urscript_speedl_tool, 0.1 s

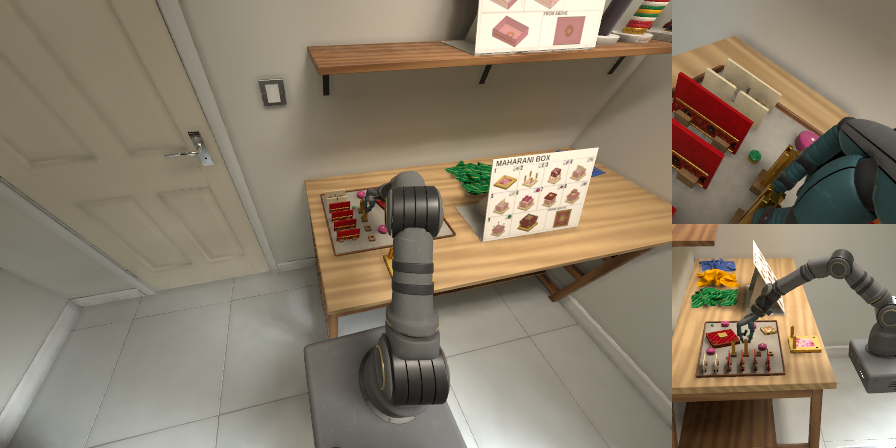R 119 607 624, -25 97 -5, -19 1 98, 4, tips 13 26 105, 13 50 106, 6 36 63. Base. Camera 681, 0 75 67, 100 0 0

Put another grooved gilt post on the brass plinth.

speedl(in_tool([-0.033, -0.129, -0.099, 0.00, 0.00, 0.00]), a=5)
rq_move(254)
set_thumb([-0.001, 0.019, -0.009])
set_index([0.000, -0.018, -0.006])
set_middle([0.000, 0.000, -0.010])
set_base([0.000, 0.000, 0.00])
